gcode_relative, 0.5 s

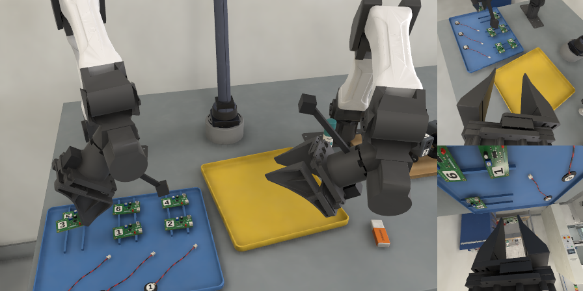R 340 -297 77, 16 -62 -77, 97 25 0, 29. L 354 43 165, -35 -72 -60, -87 49 -8, 54. Camera 903 -124 619, -81 10 -58, 12 99 0

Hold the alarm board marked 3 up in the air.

T1 G91 G1 X-5.2 Y62.4 Z31.9 A6.6 B9.2 C34.0 S25.4
T2 G91 G1 X0.0 Y-0.1 Z0.0
